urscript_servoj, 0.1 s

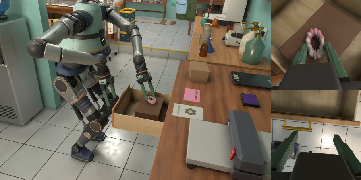R joints -20 84 -6 129 -122 62 -135, 330 -357 110, 25 1 -97, 1 -100 -1, 80. L joints 73 -21 -112 46 61 -33 44, 519 -235 92, 45 -46 -76, -71 -70 1, 39. Torso joints 285. Camera 700 -1313 746, -21 85 -49, 96 26 4
servoj([-0.3543, 1.4636, -0.1113, 2.2490, -2.1325, 1.0862, -2.3592]) # right
rq_move(0) # right
servoj([1.2811, -0.3596, -1.9535, 0.8022, 1.0669, -0.5847, 0.7625]) # left
rq_move(132) # left
set_torso([0.285])

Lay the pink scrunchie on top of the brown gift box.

servoj([-0.3535, 1.4629, -0.1119, 2.2483, -2.1322, 1.0863, -2.3603]) # right
servoj([1.2802, -0.3603, -1.9547, 0.8005, 1.0694, -0.5860, 0.7601]) # left
rq_move(147) # left
